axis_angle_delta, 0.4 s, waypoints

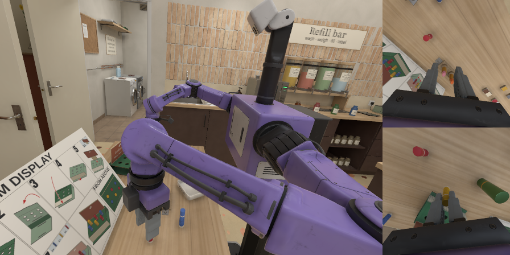R 487 -136 99, 0 0 -100, -55 84 0, 15. L 410 350 157, 0 0 -100, -64 77 0, 35. Base. Camera 348 645 512, -5 -93 -36, -100 2 9

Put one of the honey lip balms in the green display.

right position: 7.3 3.9 2.7; rotation: 0.00 0.01 -1.00 23.4; gripper: 0.0
left position: 0.0 0.1 0.0
base: 0.0 0.0 0.0
